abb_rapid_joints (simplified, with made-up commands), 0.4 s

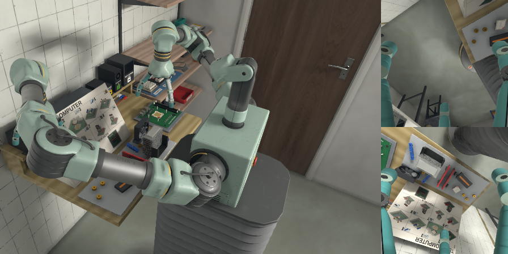R joints 112 37 -71 119 -110 138 129, 347 -156 383, 0 0 -100, 0 100 0, 142, tips 0 -82 147, 71 41 147, -71 41 147. L joints 117 35 -103 79 -110 120 -88, 547 233 339, 0 0 -100, 0 -100 0, 142, tips 0 82 147, 71 -41 147, -71 -41 147. Torso joints 370. Base. Camera -89 766 1011, 24 -76 -60, -92 -38 12
T_ROB_R: MoveAbsJ [112.2,36.9,-70.6,119.3,-109.6,137.8,128.6], v10, fine, tool0;
T_ROB_R: g_MoveTo 142.1;
T_ROB_R: Set_thumb [0.0,-81.8,146.7];
T_ROB_R: Set_index [70.7,40.8,146.7];
T_ROB_R: Set_middle [-70.7,40.8,146.7];
T_ROB_L: MoveAbsJ [116.9,35.2,-102.8,79.4,-110.1,119.7,-87.8], v10, fine, tool0;
T_ROB_L: g_MoveTo 142.1;
T_ROB_L: Set_thumb [0.0,82.0,146.6];
T_ROB_L: Set_index [71.1,-41.1,146.5];
T_ROB_L: Set_middle [-71.1,-41.0,146.5];
Set_torso [370.0];
Set_base [0.0,0.0,0.0];

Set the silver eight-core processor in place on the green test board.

T_ROB_R: MoveAbsJ [112.1,36.9,-70.7,119.2,-109.7,137.8,128.5], v30, fine, tool0;
T_ROB_L: MoveAbsJ [116.8,35.1,-102.8,79.2,-110.1,119.7,-87.8], v30, fine, tool0;
Set_base [0.5,0.5,0.0];
